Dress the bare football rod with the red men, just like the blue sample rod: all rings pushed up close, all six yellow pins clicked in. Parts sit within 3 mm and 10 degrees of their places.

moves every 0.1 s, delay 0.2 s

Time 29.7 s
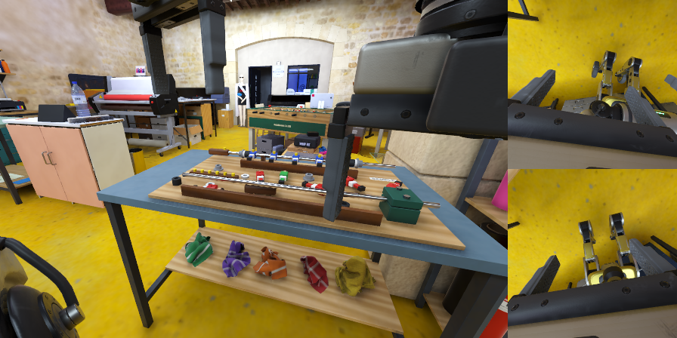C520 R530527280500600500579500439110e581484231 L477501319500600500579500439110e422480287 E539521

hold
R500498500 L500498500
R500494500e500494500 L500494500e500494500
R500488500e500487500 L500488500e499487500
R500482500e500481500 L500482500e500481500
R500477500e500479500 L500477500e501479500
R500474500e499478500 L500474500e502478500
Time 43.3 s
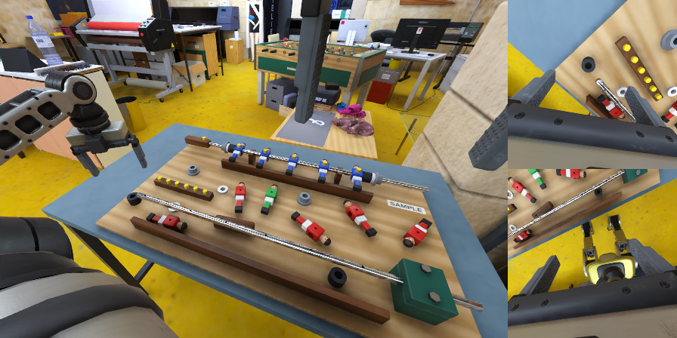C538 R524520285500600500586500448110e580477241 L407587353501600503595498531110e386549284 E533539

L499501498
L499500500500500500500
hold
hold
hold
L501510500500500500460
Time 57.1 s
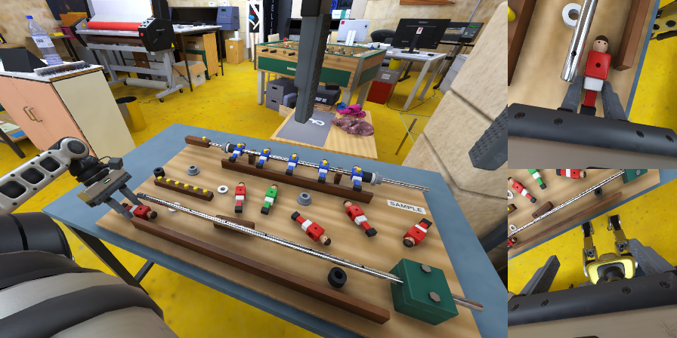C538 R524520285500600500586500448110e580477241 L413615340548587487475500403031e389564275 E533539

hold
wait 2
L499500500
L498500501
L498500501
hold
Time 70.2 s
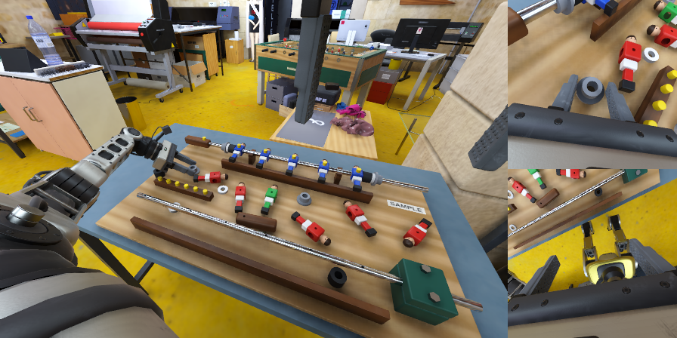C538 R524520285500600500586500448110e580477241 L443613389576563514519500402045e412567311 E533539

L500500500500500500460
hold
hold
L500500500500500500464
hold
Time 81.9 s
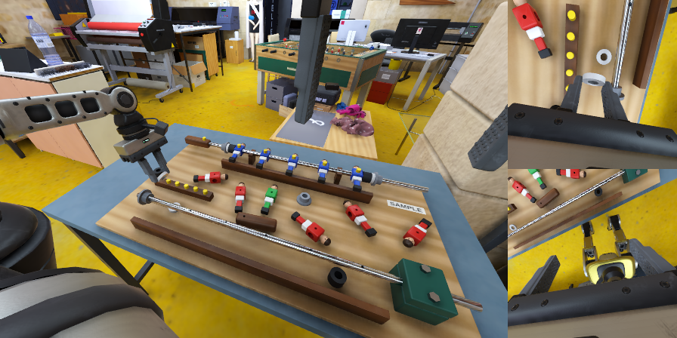C538 R524520285500600500586500448110e581477241 L429594355527595487457499410031e390531297 E533539

L463516494491495477500
L469527496495497485500
L482529498497498493500
L494525500500499498500
L500515500
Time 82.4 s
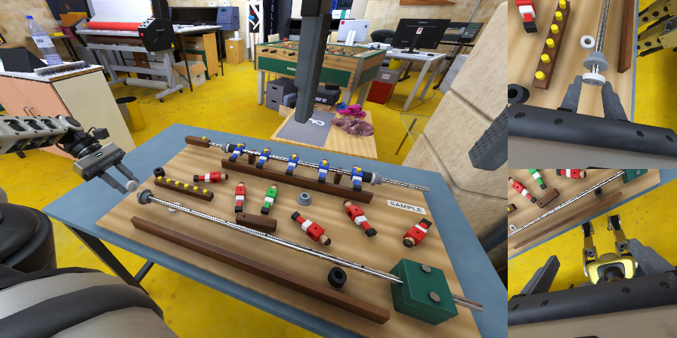C538 R524520285500600500586500448110e581477241 L409603350566571476467500406031e392534299 E533539

L500505500
hold
hold
L504499499
L508499497
L510499496
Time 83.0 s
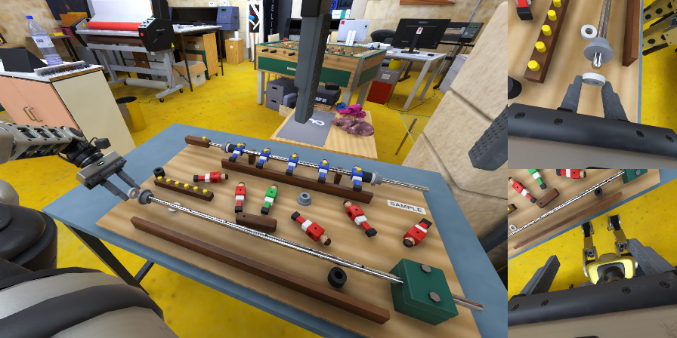C538 R524520285500600500586500448110e580477241 L408608350567571477467500406031e394537302 E533539

L511499496
L511500496
L510500496
L508500497
L506500498
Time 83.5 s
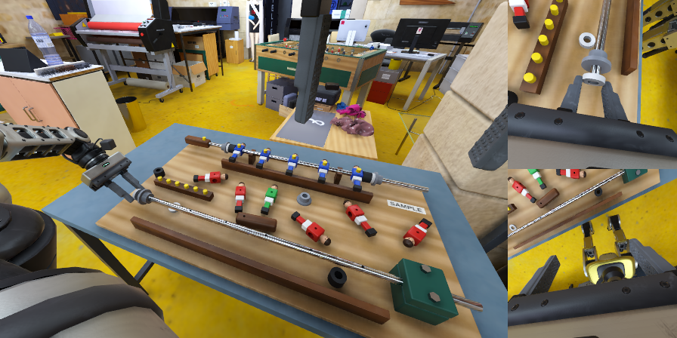C538 R524520285500600500586500448110e580477241 L414608348567571477467500406031e392535299 E533539

L504500499
L502500499
hold
hold
hold
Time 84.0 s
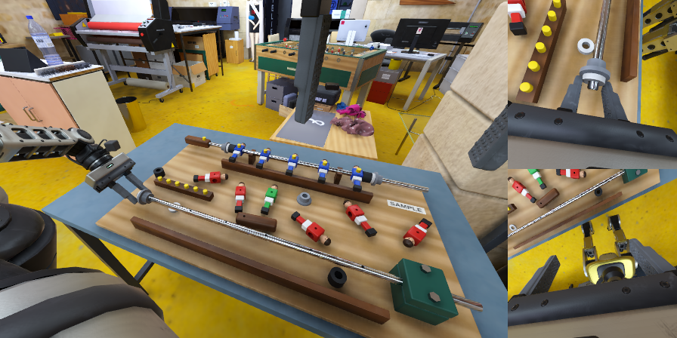C538 R524520285500600500586500448110e580477241 L417608347567571477467500406031e391534298 E533539

L500500500500500500512
hold
hold
hold
hold
hold
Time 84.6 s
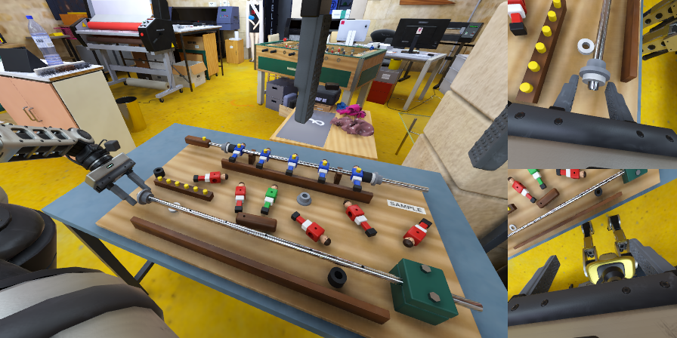C538 R524520285500600500586500448110e580477241 L417608347567571477467500406043e391534298 E533539

hold
L500494500
L501486500
L504478498
L510474496500501501500
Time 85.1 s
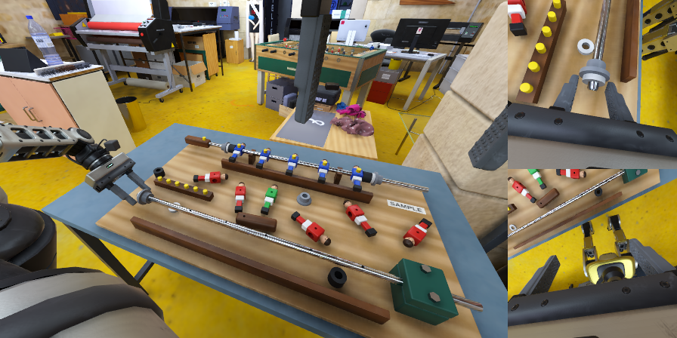C538 R524520285500600500586500448110e580477241 L417607347567571477467500406043e391533297 E533539

L525477491500503502500
L541482486502506504500
L548488484504508507500
L550493484505511510506
L550496485506513512500
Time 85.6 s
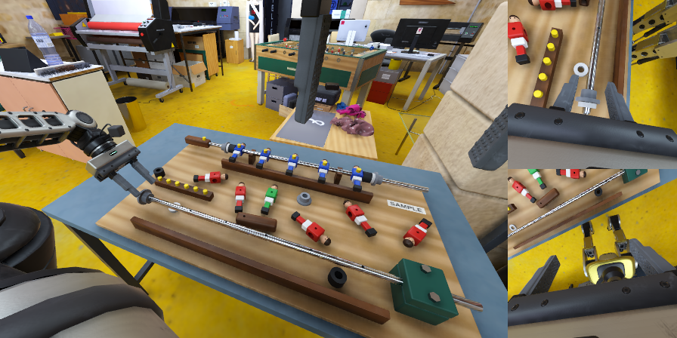C538 R524520285500600500586500448110e580477241 L428595344563573475463500407043e387529290 E533539

L550498487507515512500
L549499487509516512500
L549499487510516513500
L549499487511516512500
L549500486512517511500
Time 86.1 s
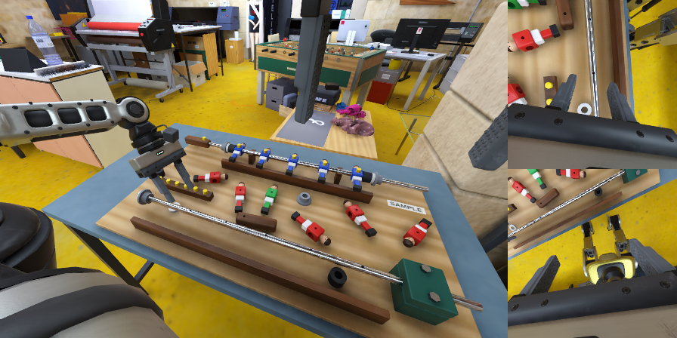C538 R524520285500600500586500448110e580477241 L455593336538588472440500420049e390531297 E533539

L548501485513517511500e537513540
L548501484515517511500e544512540
L547501482516518510500e551513538
L546502479517519509500e559511535
L545502476518520508500
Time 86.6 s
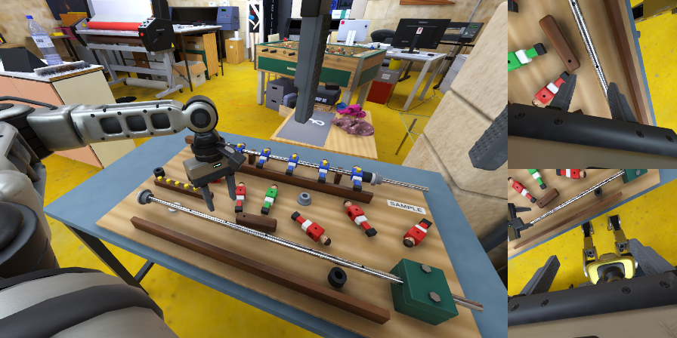C538 R524520285500600500586500448110e580477241 L483593329509599488417500444049e408539318 E533539

L544502473519521507500
L542502470521522505500e573500517
L540503466522522503500e580486509
L538504463522522501500e584476500
L537504462522523500500e589471488
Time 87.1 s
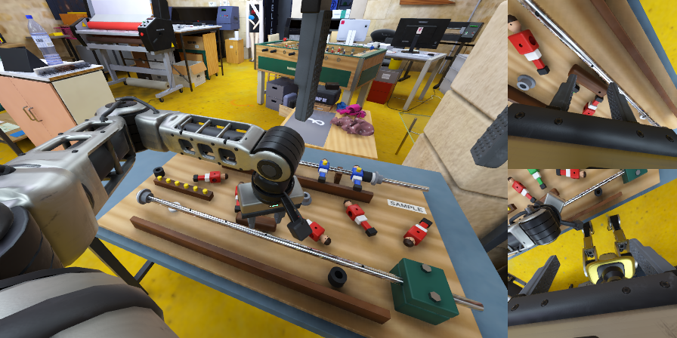C538 R524520285500600500586500448110e580477241 L507594316495597523402500480049e445543333 E533539

L537505462522523498500e590468473
L537507462521521496500e585477460
L539510464516517496500e572486453
L538513470511512497500e553495458
L529515484505507498500
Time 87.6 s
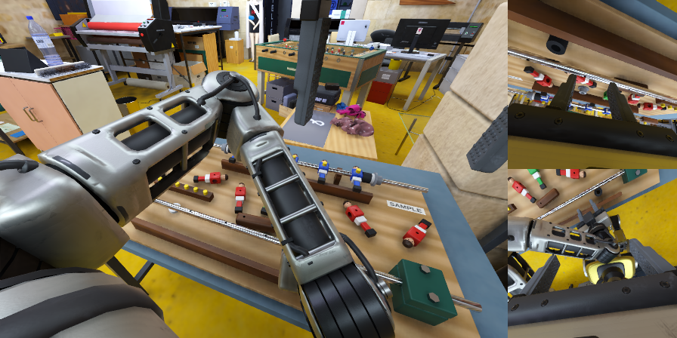C538 R524520285500600500586500448110e580477241 L529597296514578561402501521049e493529324 E533539

L519514495501503499500
L509509500500501500500
hold
hold
hold
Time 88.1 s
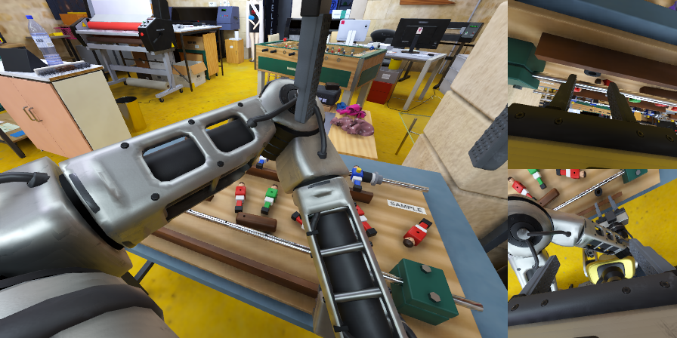C538 R524520285500600500586500448110e580477241 L543603288523570567406500533049e509530311 E533539

L501506505
L503513511
L505516514
L505516515
L505515514
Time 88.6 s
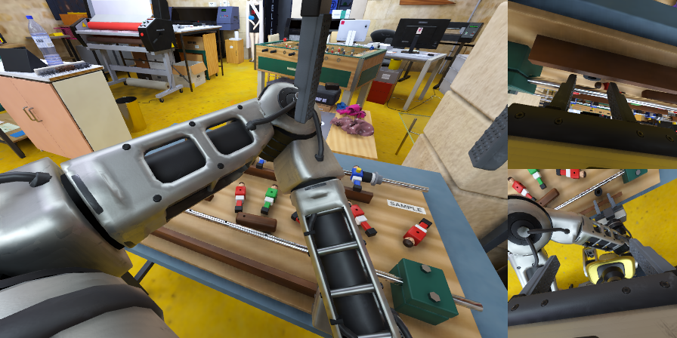C538 R524520285500600500586500448110e580477241 L543607292523571567406500533049e509531312 E533539

L505513511
L503509508
L502505506
L501503504
L501503502
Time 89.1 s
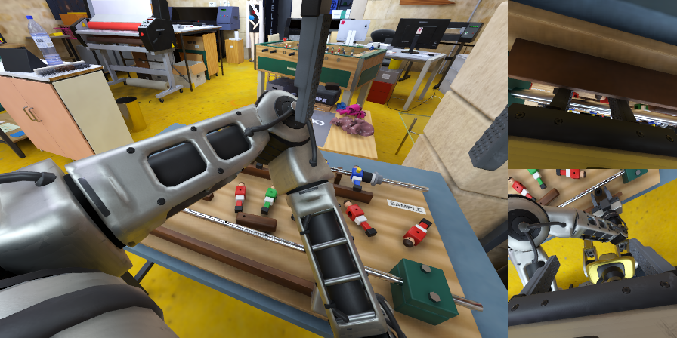C538 R524520285500600500586500448110e580477241 L545614298523571567406500533049e507534314 E533539

hold
hold
L500499500500500500460
L500499500500500500460
L500500500500500500460
L500500500500500500490
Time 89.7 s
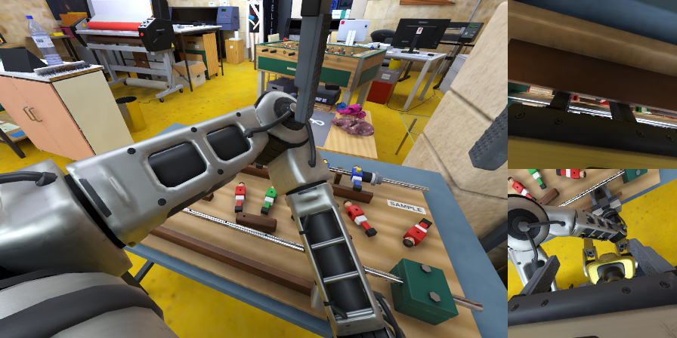C538 R524520285500600500586500448110e580477241 L546615299523571567406500533049e506534314 E533539

L500500500500500500490
L500500500500500500490
hold
hold
hold
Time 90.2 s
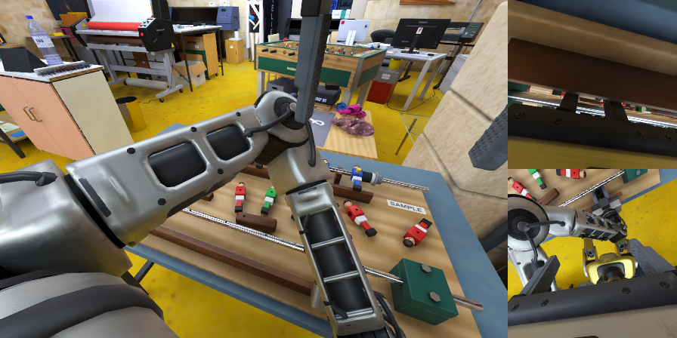C538 R524520285500600500586500448110e580477241 L546615299523571567406500533033e506534314 E533539

hold
L498495496
L497489492
L498482494
L499477498
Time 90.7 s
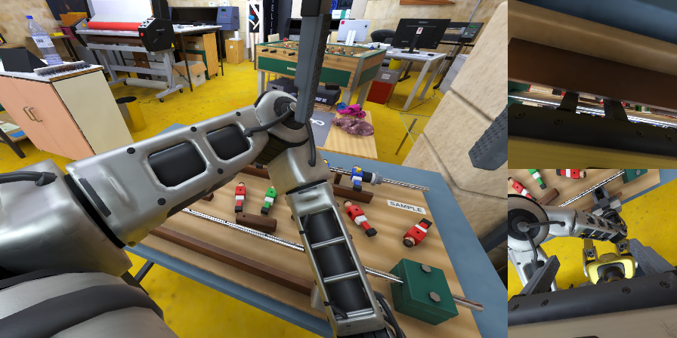C538 R524520285500600500586500448110e580477241 L546614298523571567406500533033e506534314 E533539

L499474501
L497473502
L486473509499498501500
L473474518496496501500
L463480525492492502500
